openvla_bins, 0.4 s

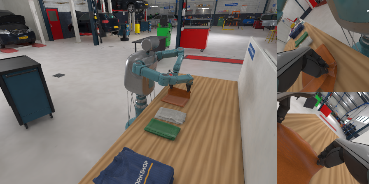R 526 -15 1627, 8 85 53, 52 -48 70, 1, tips 16 36 126, 22 52 126, 9 53 125. L 364 -48 1704, 9 83 54, 52 -51 69, 0, tips 13 -36 124, 22 -48 125, 5 -51 125. Base. Camera 1623, -3 -89 -45

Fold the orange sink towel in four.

112 124 98 137 131 122 0 128 128 128 128 128 128 128 128 128 113 123 101 143 131 120 0 128 128 128 128 128 128 128 128 128 128 128 128
